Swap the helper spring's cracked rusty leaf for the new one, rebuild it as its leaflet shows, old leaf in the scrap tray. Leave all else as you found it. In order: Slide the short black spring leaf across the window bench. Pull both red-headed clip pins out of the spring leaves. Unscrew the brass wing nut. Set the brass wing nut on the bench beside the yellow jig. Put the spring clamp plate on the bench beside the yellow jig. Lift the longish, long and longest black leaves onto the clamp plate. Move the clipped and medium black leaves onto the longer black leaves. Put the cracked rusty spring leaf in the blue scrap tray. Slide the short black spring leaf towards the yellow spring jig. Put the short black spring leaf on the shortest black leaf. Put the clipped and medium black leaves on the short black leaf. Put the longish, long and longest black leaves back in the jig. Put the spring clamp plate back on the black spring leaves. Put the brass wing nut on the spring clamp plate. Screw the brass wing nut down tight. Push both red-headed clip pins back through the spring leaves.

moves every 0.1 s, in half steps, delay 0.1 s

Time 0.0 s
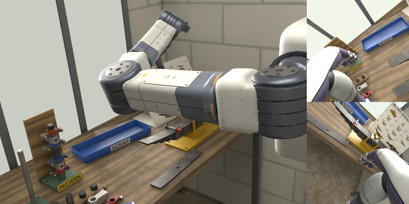C523 R593633528500600500426500567096t515488623i521606624m504606625r487607622l472604602e678617475 L491591520500600500575500433096t515512623i521394624m504394625r487393622l472396602e479562428

hold
B504500500
B516500500
B531500500
B544500500
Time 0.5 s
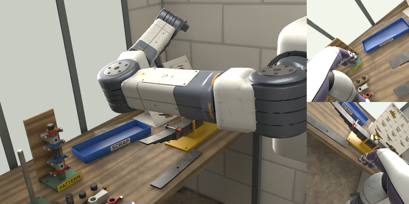C523 R589633531500600500426499567096t515488623i521606624m504606625r487607622l472604602e673617480 L488590523499600501575501433096t515512623i521394624m504394625r487393622l472396602e474562432

B553500500
B558501500
B558501500
B552500499
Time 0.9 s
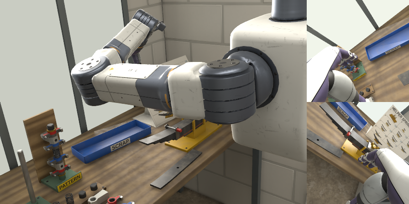C523 R569633549500600500426500567096t515488623i521606624m504606625r487607622l472604602e654617496 L467592541500600500575500433096t515512623i521394624m504394625r487393622l472396602e456562448

B543500499
B530500500
hold
B500500495
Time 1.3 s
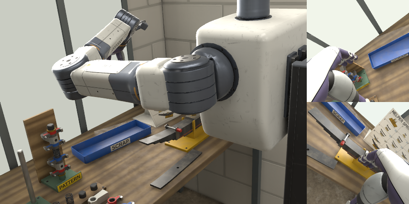C523 R559634559501600499426501567096t515488623i521606624m504606625r487607622l472604602e644617505 L457593551501600499575499433096t515512623i521394624m504394625r487393622l472396602e446562457

B498500481
B499500463
B500500448
B501500439
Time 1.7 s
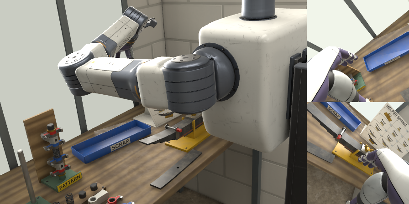C523 R573633556500600500433500574096t515488623i521606624m504606625r487607622l472604602e651617496 L471591558500600500567500426096t515512623i521394624m504394625r487393622l472396602e449562469

B501500438
B500500444
B500500454
B500500471
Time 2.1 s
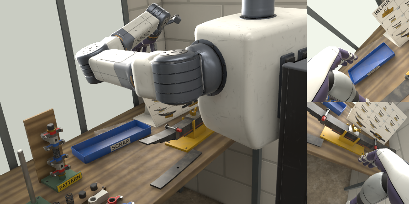C523 R591633554500600500445500583096t515488623i521606624m504606625r487607622l472604602e659617483 L491592573500600500555500417096t515512623i521394624m504394625r487393622l472396602e455562484

hold
hold
hold
hold
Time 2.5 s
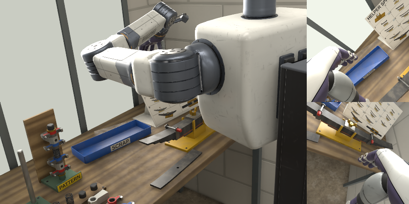C523 R595633553500600500448500585096t515488623i521606624m504606625r487607622l472604602e661617478 L495592575500600500552500415096t515512623i521394624m504394625r487393622l472396602e457562490

hold
hold
hold
hold
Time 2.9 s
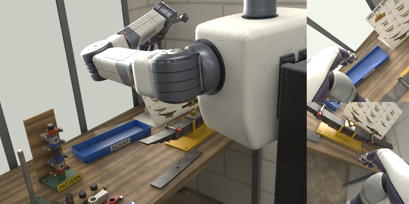C523 R595633553500600500448500585096t515488623i521606624m504606625r487607622l472604602e661617478 L496591575500600500552500415096t515512623i521394624m504394625r487393622l472396602e457562490

hold
hold
hold
Rm500498500
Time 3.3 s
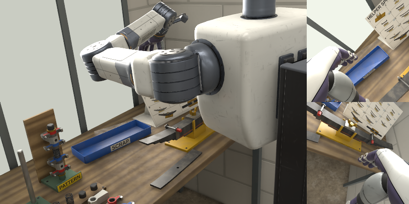C523 R595633553500600500448500585096t515488623i521606624m504606625r487607622l472604602e661617478 L495591575500600500552500415096t515512623i521394624m504394625r487393622l472396602e457562490

Ri498500500m500481499r500489501l500498501
Ri496500500m500456485r500458494l502476507
Ri495500500m502445462r502437467l506446496
Rm502460457r503451448l507440468
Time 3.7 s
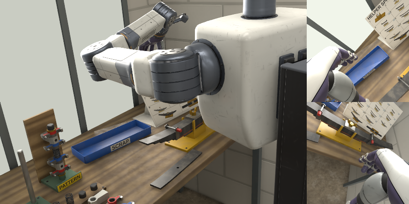C523 R595633553500600500448500585080t515488623i517606624m504560608r488561612l474575609e661617478 L495591575500600500552500415096t515512623i521394624m504394625r487393622l472396602e457562490

Ri498500500m502484470l505463455
Rm501496488l501490466
Rm500499494l500500486
Rm500500495r500500495l500501494
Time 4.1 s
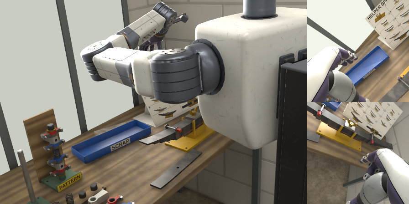C523 R595633553500600500448500585072t515488623i515605624m506543578r490540571l478538563e661617478 L495591575500600500552500415096t515512623i521394624m504394625r487393622l472396602e457562490

hold
R497500503
R492502507499502503500
R486504514496504506500
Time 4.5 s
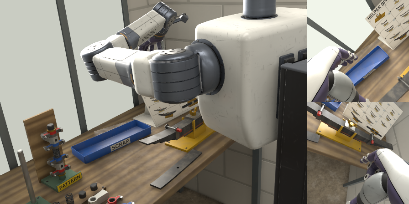C523 R594633553499600500448500586072t515488623i515606624m506544574r490540566l479539560e661617479 L495591575500600500552500415096t515512623i521394624m504394625r487393622l472396602e457562490

R482504520494506507500
R478504526494508507500
R471504531495510508500
R466504535493510509500e478512549
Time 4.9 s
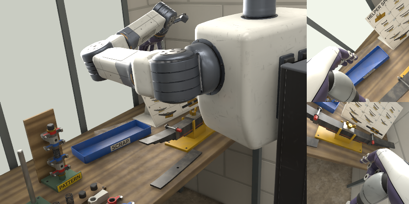C523 R590634558494600496453501588072t515488623i515606624m506544574r490540566l479539560e657620486 L495591575500600500552500415096t515512623i521394624m504394625r487393622l472396602e457562490

R461502539491512510500e478510558
R457500545491514510500e473508564
R453496550491514510500e467508569
R453494555491516510500e466504573
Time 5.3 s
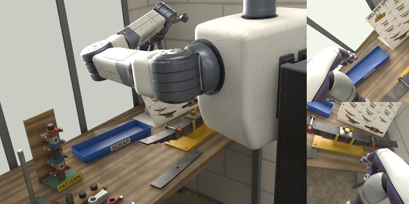C523 R581634567487599490461504592072t515488623i515606624m506544574r490540566l479539560e652622499 L496591575500600500552500415096t515512623i521394624m504394625r487393622l472396602e457562490

R452490557490518508500e463498577
R452486559491518505500e462492579
R454480563493520505500e463484581
R455476567493522505500e464476583
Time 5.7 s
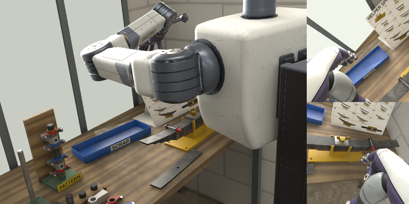C523 R570631579480597485474509596072t515488623i515606624m506544574r490540566l479539560e644620516 L495591575500600500552500415096t515512623i521394624m504394625r487393622l472396602e457562490

R458470570494524502500e463468581
R465464569496526501500e464462578
R470460572498528501500e467456575
R476456571499530498500e468450572
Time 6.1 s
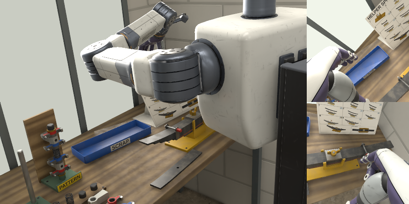C523 R562624594477596486492512599072t515488623i515606624m506544574r490540566l479539560e636612532 L495592575500600500552500415096t515512623i521394624m504394625r487393622l472396602e457562490

R485450572499532498500e471444569
R493444571502534499500e475442561
R502442570504536499500e479438556
R507438568506536500500e483436550
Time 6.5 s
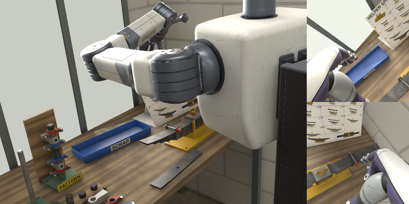C523 R560613609475597492516512598072t515488623i515606624m506544574r490540566l479539560e630600546 L495591575500600500552500415096t515512623i521394624m504394625r487393622l472396602e457562490

R515436565508536499500e487438544
R519436561508534499500e489440537
R524436557509534501500e491440531
R527438552509532501500e495442526
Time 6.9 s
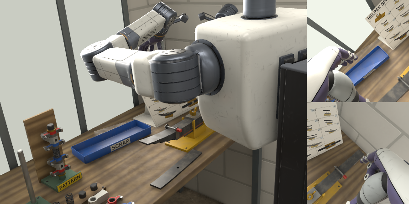C523 R564600623475597504540507591072t515488623i515606624m506544574r490540566l479539560e628587554 L495591575500600500552500415096t515512623i521394624m504394625r487393622l472396602e457562490

R530442544509530501500e497448520
R530448538509528501500e498456516
R529452531507526502500e499458513
R525460527507520502500e501468508
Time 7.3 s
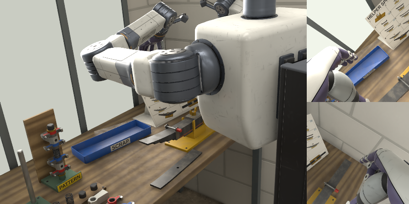C523 R570589632476596515558502581072t515488623i515606624m506544574r490540566l479539560e627577558 L495592575500600500552500415096t515512623i521394624m504394625r487393622l472396602e457562490

R521466520505516502500e500474506
R517474515504514500500e500480504
R513482510e498484505
R506492504502504499500
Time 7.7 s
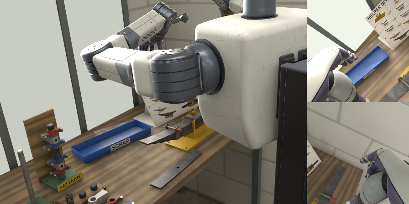C523 R574583635477595520566500575072t515488623i515606624m506544574r490540566l479539560e627573559 L495591575500600500552500415096t515512623i521394624m504394625r487393622l472396602e457562490

hold
R500500500
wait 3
Li501500500r500507501l500501500
Li502500500m501500500r500533498l502518507
Lm502500500r502561474l505549500
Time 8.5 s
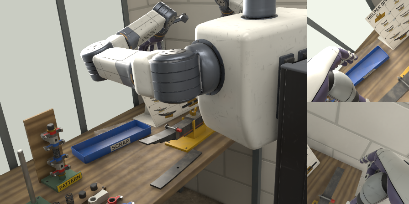C523 R574583636477595521566500575072t515488623i515606624m506544574r490540566l479539560e627573559 L495591575500600500552500415096t515512623i521394624m504394625r487395622l472396602e457562490

Li502500500r502554453l507562474
Lr504528453l505542454
Lr502506474l503513462
Lr500501492l501500483
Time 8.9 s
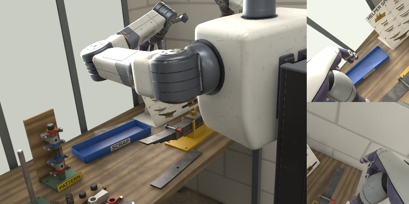C523 R574583636477595521566500575072t515488623i515606624m506544574r490540566l479539560e627573559 L495591575500600500552500415096t515512623i524395624m506394625r490460574l478462571e457562490

Lr500500495l501500494
L500504496500498500500t500490501i500514501m500511500l500500496
L502510484500496500500t500488501i500515501m500512500
L503520464500492500500t500486501i500512500m500512500
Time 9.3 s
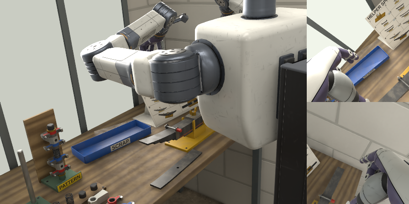C523 R574583636477595521566500575072t515488623i515606624m506544574r490540566l479539560e627573559 L496592574500600500553500415089t515506624i524404626m506400625r490460567l479461560e457563489

L504532445500486500500t500488500i500509500m500512500
L505542429500482500500t500494500i500505500m500510500
L506548421500480500500t500495500i500504500m500505500
L506548416498480501500t500496500r500500499e477532475
